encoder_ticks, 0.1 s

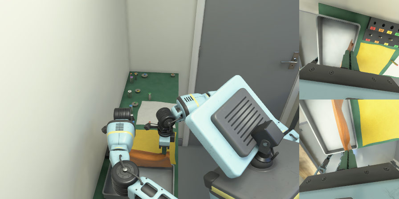R joints 131 1 -110 76 -65 77 -157, 497 43 186, -1 1 -100, 72 -70 -1, 2. L joints 115 21 -88 59 -88 95 -97, 628 178 186, 0 0 -100, 71 -70 0, 2. Torso joints 456. Base. Camera -134 634 1148, 62 -50 -60, -63 -78 0
3534,2060,799,2915,1311,2925,259,2,3351,2286,1044,2717,1042,3123,946,2,456,0,0,2048

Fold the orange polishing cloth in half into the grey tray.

3522,2037,780,2907,1294,2906,271,3,3330,2312,1043,2746,1031,3089,948,2,457,0,0,2048
